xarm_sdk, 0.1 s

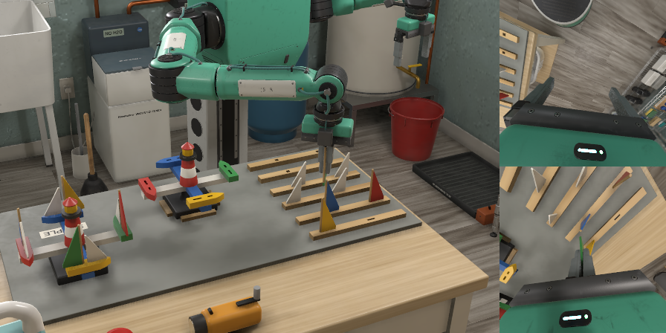R 688 -279 1011, 0 1 -100, 78 62 0, 3. L 470 261 1095, 0 1 -100, 0 100 1, 110. Base. Camera 1748 -1350 1833, -68 55 -48, 62 78 1
right.set_servo_cartesian([688.1, -279.3, 1011.0, 179.8, -0.4, 128.3])
right.set_gripper_position(26)
left.set_servo_cartesian([470.5, 261.5, 1094.5, 179.7, -0.2, -180.0])
left.set_gripper_position(850)
base.move(0.0, 0.0, 0.0)

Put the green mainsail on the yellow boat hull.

right.set_servo_cartesian([681.0, -290.0, 1009.9, 179.9, -0.5, 133.8])
right.set_gripper_position(0)
left.set_servo_cartesian([470.4, 261.9, 1094.4, 179.6, -0.2, -180.0])
